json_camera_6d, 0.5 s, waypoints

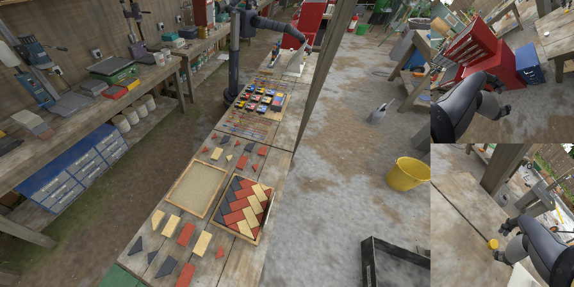R 1134 -1116 2251, 6 69 72, 98 10 -18, 42, tips 15 18 124, 23 75 125, 6 75 125, -10 40 66, -22 39 60. L 545 -1898 2530, 5 69 72, -100 0 6, 34, tips 15 -22 124, 24 -71 125, 6 -71 125, -10 -40 66, -21 -39 59. Base. Camera 959, -5 -69 -72
{"right": {"position": [1.134, -1.116, 2.251], "rotation": [0.197, -0.715, 0.671, 0.979, 0.104, -0.176], "gripper": 0.042, "thumb": [0.015, 0.018, 0.124], "index": [0.023, 0.075, 0.125], "middle": [0.006, 0.075, 0.125], "ring": [-0.010, 0.040, 0.066], "little": [-0.022, 0.039, 0.060]}, "left": {"position": [0.545, -1.898, 2.530], "rotation": [-0.040, 0.724, -0.689, -0.998, 0.004, 0.063], "gripper": 0.034, "thumb": [0.015, -0.022, 0.124], "index": [0.024, -0.071, 0.125], "middle": [0.006, -0.071, 0.125], "ring": [-0.010, -0.040, 0.066], "little": [-0.021, -0.039, 0.059]}, "base": [0.000, 0.000, 0.000]}

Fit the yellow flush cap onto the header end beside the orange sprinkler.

{"right": {"position": [1.136, -1.095, 2.271], "rotation": [0.197, -0.711, 0.675, 0.979, 0.109, -0.171], "gripper": 0.042, "thumb": [0.015, 0.018, 0.124], "index": [0.023, 0.076, 0.125], "middle": [0.006, 0.075, 0.125], "ring": [-0.010, 0.040, 0.066], "little": [-0.021, 0.039, 0.060]}, "left": {"position": [0.545, -1.898, 2.530], "rotation": [-0.040, 0.724, -0.689, -0.998, 0.004, 0.063], "gripper": 0.034, "thumb": [0.015, -0.023, 0.124], "index": [0.024, -0.071, 0.125], "middle": [0.006, -0.071, 0.125], "ring": [-0.010, -0.040, 0.066], "little": [-0.021, -0.039, 0.059]}, "base": [0.000, 0.000, 0.000]}
